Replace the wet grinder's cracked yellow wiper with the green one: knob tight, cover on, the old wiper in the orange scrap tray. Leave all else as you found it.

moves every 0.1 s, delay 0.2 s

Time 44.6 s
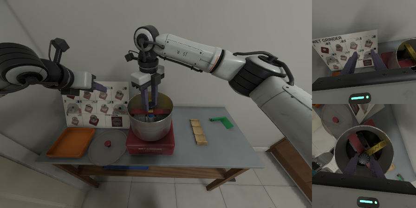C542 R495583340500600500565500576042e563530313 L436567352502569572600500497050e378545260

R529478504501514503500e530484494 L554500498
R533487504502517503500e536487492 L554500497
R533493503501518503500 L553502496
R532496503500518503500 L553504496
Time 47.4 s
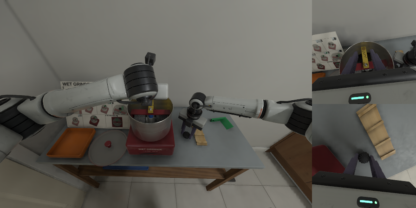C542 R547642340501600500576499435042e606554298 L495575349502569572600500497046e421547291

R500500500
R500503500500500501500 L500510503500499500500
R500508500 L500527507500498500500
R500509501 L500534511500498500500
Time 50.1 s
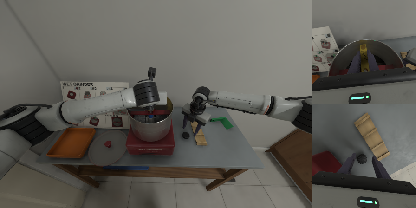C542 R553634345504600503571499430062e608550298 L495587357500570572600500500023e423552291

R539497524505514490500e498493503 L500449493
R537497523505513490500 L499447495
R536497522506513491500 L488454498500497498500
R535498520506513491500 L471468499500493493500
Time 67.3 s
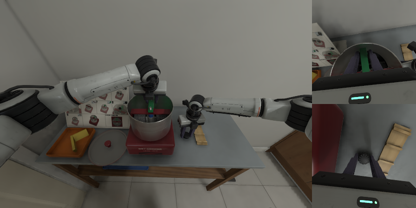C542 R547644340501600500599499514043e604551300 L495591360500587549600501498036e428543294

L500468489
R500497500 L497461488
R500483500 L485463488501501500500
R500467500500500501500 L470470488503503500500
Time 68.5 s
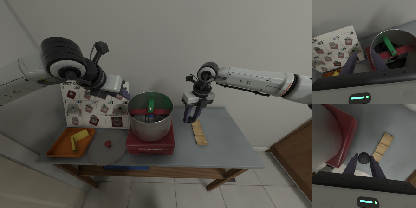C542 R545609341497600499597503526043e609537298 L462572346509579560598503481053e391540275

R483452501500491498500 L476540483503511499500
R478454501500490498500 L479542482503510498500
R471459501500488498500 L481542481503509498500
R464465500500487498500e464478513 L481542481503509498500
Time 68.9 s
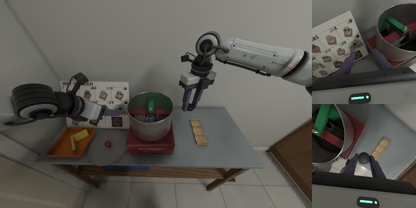C542 R538584342499600499592501540043e603529301 L448590338522574563593505462070e375549254

R457475500500487498500 L482542480503508497500
R452485500501488499500 L481541479503507496500
R449495500501488501500 L480540478503506496500
R449504499501488501500 L479539477503506496500
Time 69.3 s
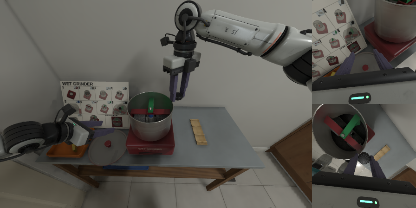C542 R521570341503600498582499557043e587520307 L440609329533570563587504451070e368552234

R451513499501490502500 L479538476503506495500
R457519500501491502500 L480534478503504495500
R474524500 L487520487503502497500
R490526500500498501500
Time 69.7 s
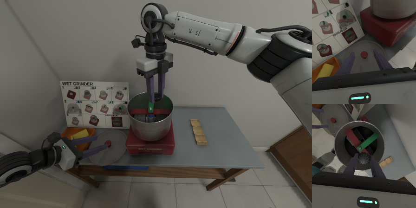C542 R499573341501600499571499570043e568519311 L431626319543565563582500443070e366550220

R499517500
R501506500
L500500500
hold
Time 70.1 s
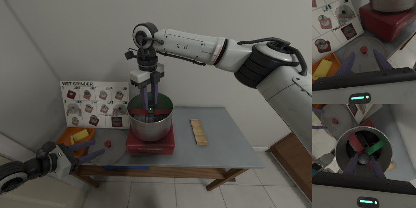C542 R494581341501600499568500573043e562524312 L428629316545562564582500442070e365549217

hold
R501500499500498501500
R501501498501496501500
R501504499
R500505500
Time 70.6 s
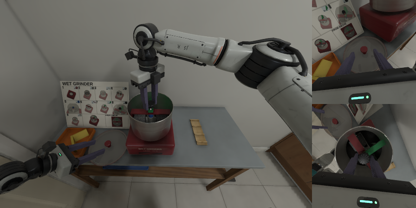C542 R495581341500600500567500574043e563524312 L428630316545563564582500442070e366549218

R500505500
R500505500
R500506500
R500505500
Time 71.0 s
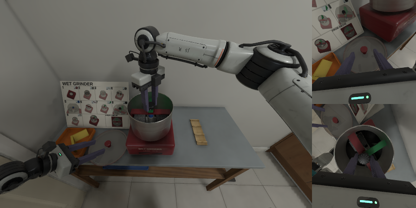C542 R495583340500600500566500575043e564525313 L429630316545563564582500442070e366549218

R500503500
hold
hold
R500502499499522500500e500496499
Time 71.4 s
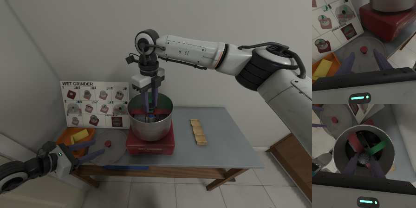C542 R495585341500600501566500575043e564526313 L428629317545562564582500442070e366549218

R500502499499545500500
R500502499499553500500
R500502499499554500500
R500502499499554500500
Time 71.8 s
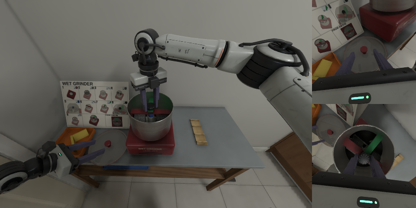C542 R495585341500600501587500550043e564524313 L429629316545563564582500442070e366549218

R499502499499554501500
R499502499499555501500
R499501499499554501500
R499501499500554501500
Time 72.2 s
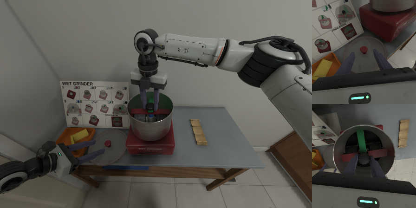C542 R495585341500600500592500460043e564523312 L428629317545563564582500442070e366549218

R499501500500554501500e500493499
R499501500500554501500
R499501500500554501500
R499501500500553501500
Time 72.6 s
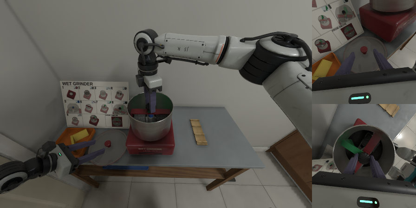C542 R494585341500600500532500405043e564521312 L428629317545562564582500442070e366549218

R499501500500553501500
R499501500500553501500
R499501501500553500500
R500500501500554500500e498492498
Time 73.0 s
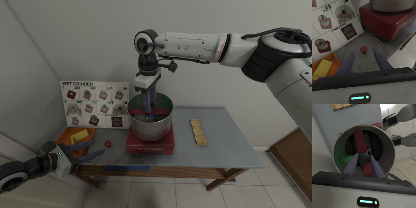C542 R494585341500600500452500412043e563519311 L428629316545563564582500442070e366549218

R500500501500554501500
R500500501500553500500
R500500501500553500500
R500500501500554500500
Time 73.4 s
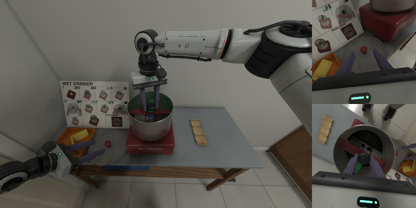C542 R495585341500600500403500475043e563516311 L429629316545563564582500442070e366549218

R500500500500554500500
R500500500500554500500e499489496
R501500500500553500500
R501500500500553500500
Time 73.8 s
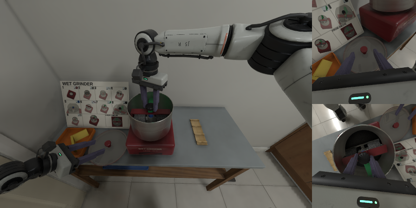C542 R495585341500600500416500555043e563513310 L429629316545563564582500442070e366549218

R501500500500551500511
R501500500500538500500
R501499500500519500500
R500499500500488500500
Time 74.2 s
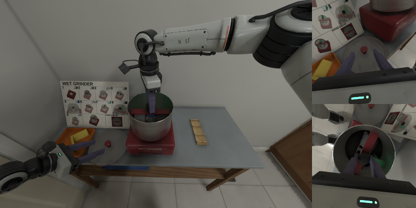C542 R495585341500600500479500598043e562509308 L429629316545563564582500442070e366549218

R500500500500459500500
R500500500500448500500
R500500500500446500500
R500500500501446500500
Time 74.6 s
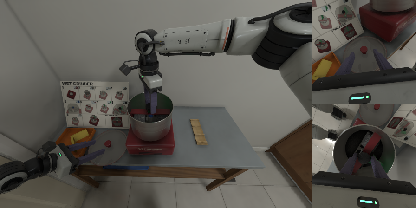C542 R495585341500600500450500587054e562510308 L429629316545563564582500442070e366549218

R500501500501446500500
R500500500500447500500
R500500500500447500500
R500500500500446500500e501504501
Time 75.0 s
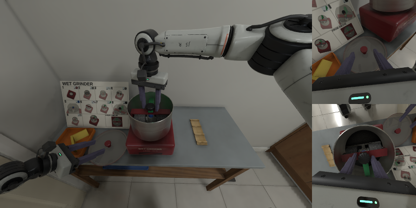C542 R495585341500600500402500521054e563514310 L429629316545563564582500442070e366549218

R500500500500446500500
R500500500500446500500
R500500500500447500500
R500500500501447500500
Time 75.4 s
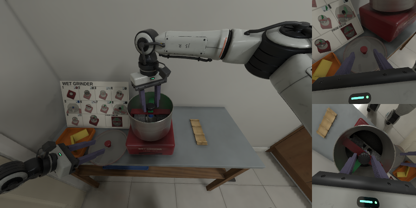C542 R495585341500600500418500442054e564516311 L429629316545563564582500442070e366549218

R499500500500446500500
R500500500500446500500
R499500500500446500500
R500500500500447500500
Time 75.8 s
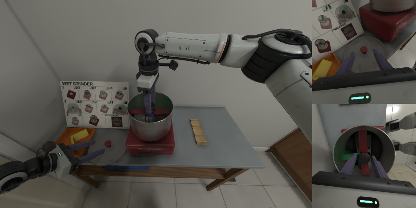C542 R495585341500600500487500401054e564520311 L428629316545563564582500442070e366549218

R500500500500447500500e501501500
R500501500500446500500
R500500500500446500500
R500500500500446500500
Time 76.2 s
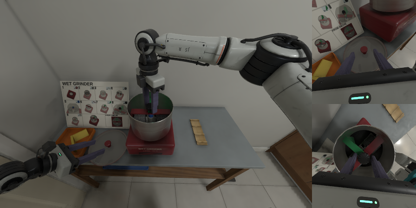C542 R495585341500600500556500417054e564522312 L428629316545563564582500442070e366549218

R500500500501446500500
R500500500501447500500
R500500500500447500500
R500500500500446499500
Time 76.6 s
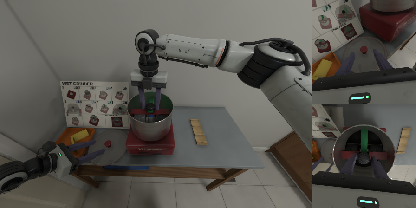C542 R495585340499600500600501497054e564524312 L428629316545563564582500442070e366549218

R499500500500449500478
R499500500500462500500
R501500500501477500500
R500500500501490500500
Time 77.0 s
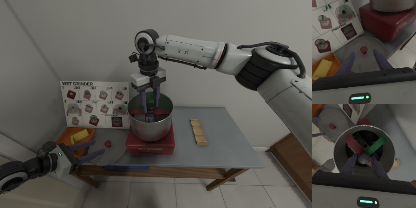C542 R494585341499600500574501568052e564526313 L429629316545563564582500442070e366549218

hold
R500500500500500500500
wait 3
R500500500500523499500
R500500500500546500500e500494499
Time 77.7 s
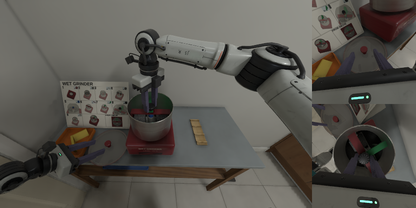C542 R495585341499600500563500577042e564526313 L429629316545563564582500442070e366549218

R500500500500553500500
R500500500499553500500
R500500500499554500500
R500500500500554500500
